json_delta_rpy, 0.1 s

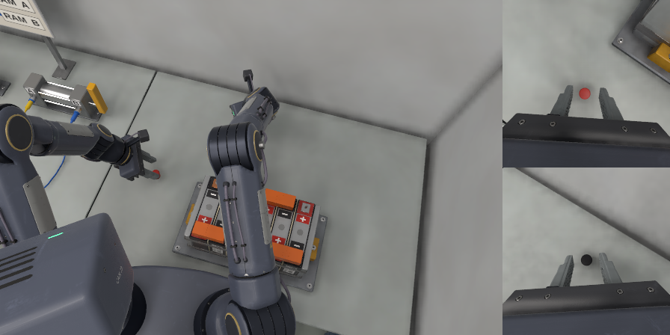R 697 -104 59, 47 26 -84, 48 -88 0, 42. L 461 133 60, 16 -44 -89, -94 -35 0, 43. Base. Camera -4 -156 1099, 43 1 -90, 10 -99 4

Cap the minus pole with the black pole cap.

{"right": {"position": {"x": 1.8, "y": 1.1, "z": -8.1}}}
